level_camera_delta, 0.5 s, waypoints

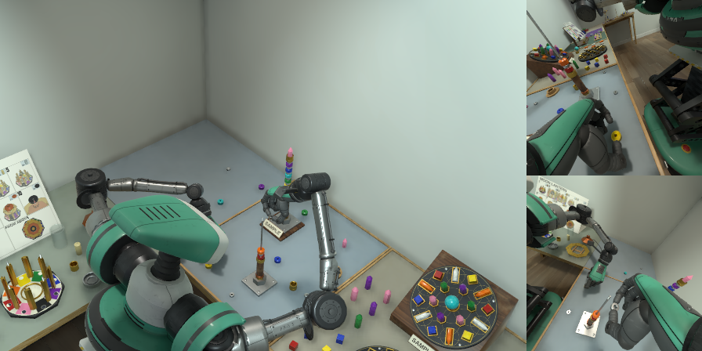R 66 1195 1233, -19 97 -14, -57 1 82, 4, tips 17 33 106, 18 60 108, 6 45 66, -10 42 59, -21 41 53. L -137 1454 1309, -19 95 -25, -79 1 61, 20, tips 16 -22 106, 17 -72 108, 7 -44 74, -10 -40 66, -22 -39 59. Base. Camera 2257, 2 64 77, 100 -4 0

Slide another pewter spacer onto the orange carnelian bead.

R474504513500494501497t500503499i500497499m500499501r500500500l501500500 L497521498500500500499t500500500i500500500m500500500r500501500l500501499 B500500500
